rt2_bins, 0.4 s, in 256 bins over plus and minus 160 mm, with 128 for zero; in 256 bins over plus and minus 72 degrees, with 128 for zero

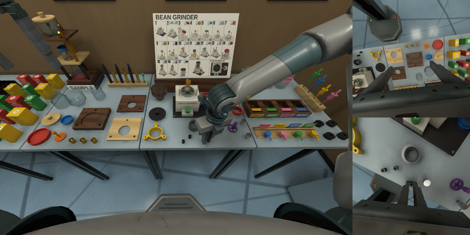R 406 -140 21, 0 0 -100, 34 -94 0, 14. L 479 408 351, 0 0 -100, 0 100 0, 128. Base. Camera 130 0 545, 61 -1 -79, -1 -100 0

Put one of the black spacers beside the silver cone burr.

0 157 132 181 128 128 137 232 128 128 128 128 128 128 0 128 128 128
